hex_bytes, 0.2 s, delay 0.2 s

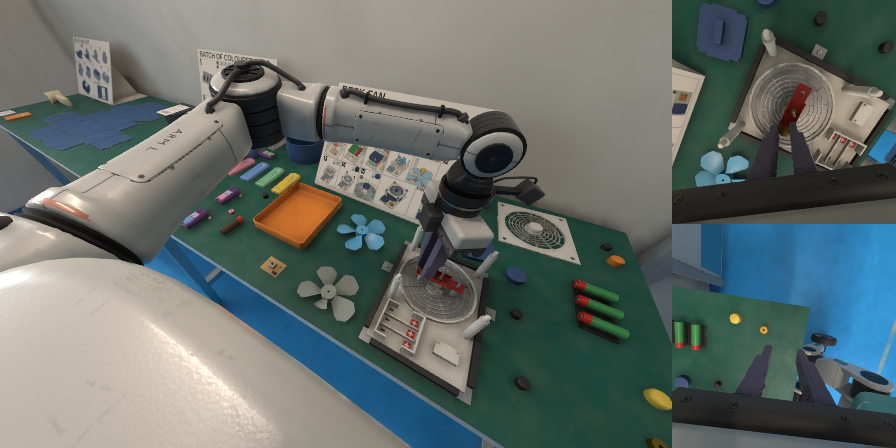R 413 308 -47, 0 100 0, -51 0 -86, 40. L 182 385 254, 0 100 0, 6 0 -100, 18. Base. Head 32 46. Camera 445, 0 72 70, 100 0 0

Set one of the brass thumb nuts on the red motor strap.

800800800800800800AF8800800800801800793C86800800800800800
